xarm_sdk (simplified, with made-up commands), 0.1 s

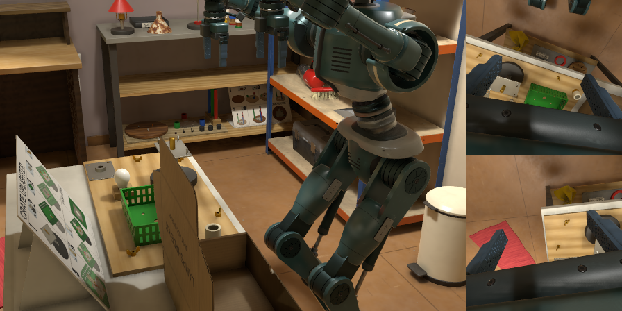R 309 -368 1058, 0 0 -100, 0 100 0, 110. L 284 -49 1129, 0 0 -100, 0 100 0, 110. Base. Camera 1073 1347 1522, -40 -83 -39, -90 43 0
right.set_servo_cartesian([308.7, -368.0, 1058.3, -180.0, 0.0, 180.0])
right.set_gripper_position(850)
left.set_servo_cartesian([283.8, -49.2, 1129.3, -179.9, 0.0, -180.0])
left.set_gripper_position(850)
base.move(0.0, 0.0, 0.0)

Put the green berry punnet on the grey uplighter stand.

right.set_servo_cartesian([309.0, -368.1, 1058.1, -180.0, 0.0, 180.0])
left.set_servo_cartesian([284.2, -49.3, 1129.1, -180.0, 0.0, -180.0])
base.move(34.7, -33.0, -1.7)
